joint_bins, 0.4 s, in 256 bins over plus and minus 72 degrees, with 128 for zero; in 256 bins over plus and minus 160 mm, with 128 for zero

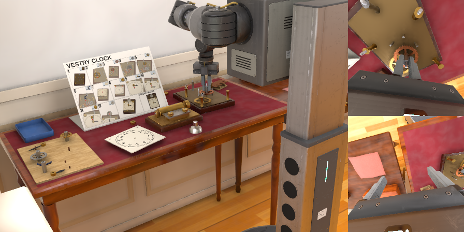R joints 111 53 -111 130 -79 7 165, 412 -336 228, 0 0 -100, 0 100 0, 110. L joints 89 -14 -118 60 -66 13 -63, 544 -48 80, 0 0 -100, -77 -64 0, 14. Torso joints 768. Base. Camera -939 1070 738, 78 -49 -39, -55 -83 -5

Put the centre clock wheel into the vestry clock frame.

128 128 128 128 128 128 128 255 126 127 127 126 129 128 127 0 128 128 128 128
